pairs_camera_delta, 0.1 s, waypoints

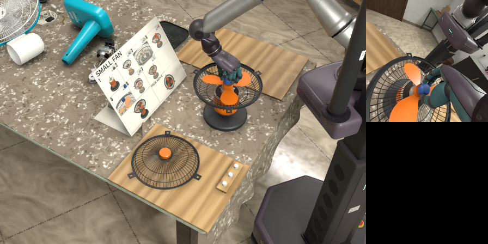R 171 -165 1759, 0 67 74, 95 23 -21, 26, tips 14 25 125, 24 66 126, 6 67 126, -10 40 66, -21 39 59. Base. Camera 1391, -1 -68 -74

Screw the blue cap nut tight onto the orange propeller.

position x=+1 y=-1 z=+0 rotation rx=-0.1 ry=+19.4 rz=+21.2 grip=-18 thumb thumb_x=+4 thumb_y=+21 thumb_z=-7 index index_x=-2 index_y=-10 index_z=-3 middle middle_x=+0 middle_y=-8 middle_z=-4 ring ring_x=+0 ring_y=+0 ring_z=-3 little little_x=+0 little_y=+0 little_z=-3 | base forward=+0 left=+0 turn_left=+0.0
